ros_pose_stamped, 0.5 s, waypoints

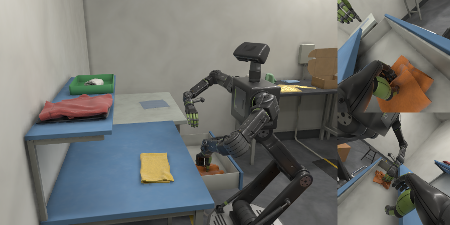R 299 -242 882, -1 35 -94, 1 94 35, 56, tips 15 11 124, 21 83 125, 4 83 125, -13 83 121, -28 86 109. L 297 48 717, 0 5 -100, 0 100 5, 20, tips 15 -32 123, 21 -66 125, 4 -67 125, -13 -62 121, -28 -64 110. Base. Camera 725 1529 1574, -13 -94 -31, -99 15 -1
right_pose: {position: {x: 0.2993, y: -0.2420, z: 0.8816}, orientation: {x: -0.005, y: -0.984, z: -0.177, w: 0.004}}
right_gripper: {position: 0.0564}
right_thumb: {thumb_x: 0.0148, thumb_y: 0.0111, thumb_z: 0.1243}
right_index: {index_x: 0.0211, index_y: 0.0826, index_z: 0.1253}
right_middle: {middle_x: 0.0041, middle_y: 0.0825, middle_z: 0.1251}
right_ring: {ring_x: -0.0126, ring_y: 0.0831, ring_z: 0.1214}
right_little: {little_x: -0.0280, little_y: 0.0856, little_z: 0.1090}
left_pose: {position: {x: 0.2967, y: 0.0479, z: 0.7174}, orientation: {x: 0.001, y: -1.000, z: -0.024, w: 0.001}}
left_gripper: {position: 0.0199}
left_thumb: {thumb_x: 0.0152, thumb_y: -0.0316, thumb_z: 0.1233}
left_index: {index_x: 0.0211, index_y: -0.0662, index_z: 0.1249}
left_middle: {middle_x: 0.0041, middle_y: -0.0669, middle_z: 0.1247}
left_ring: {ring_x: -0.0125, ring_y: -0.0624, ring_z: 0.1215}
left_little: {little_x: -0.0277, little_y: -0.0637, little_z: 0.1095}
base: {forward: 0.0000, left: 0.0000, turn_left: 0.000}

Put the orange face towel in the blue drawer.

right_pose: {position: {x: 0.2994, y: -0.2418, z: 0.8816}, orientation: {x: -0.005, y: -0.984, z: -0.177, w: 0.004}}
right_gripper: {position: 0.0565}
right_thumb: {thumb_x: 0.0150, thumb_y: 0.0115, thumb_z: 0.1243}
right_index: {index_x: 0.0211, index_y: 0.0827, index_z: 0.1253}
right_middle: {middle_x: 0.0042, middle_y: 0.0821, middle_z: 0.1252}
right_ring: {ring_x: -0.0125, ring_y: 0.0833, ring_z: 0.1214}
right_little: {little_x: -0.0279, little_y: 0.0851, little_z: 0.1090}
left_pose: {position: {x: 0.2965, y: 0.0490, z: 0.7205}, orientation: {x: 0.001, y: -1.000, z: -0.025, w: 0.001}}
left_gripper: {position: 0.0000}
left_thumb: {thumb_x: 0.0162, thumb_y: -0.0457, thumb_z: 0.1196}
left_index: {index_x: 0.0211, index_y: -0.0582, index_z: 0.1230}
left_middle: {middle_x: 0.0041, middle_y: -0.0634, middle_z: 0.1237}
left_ring: {ring_x: -0.0125, ring_y: -0.0622, ring_z: 0.1215}
left_little: {little_x: -0.0277, little_y: -0.0647, little_z: 0.1095}
base: {forward: -0.0001, left: 0.0000, turn_left: 0.000}
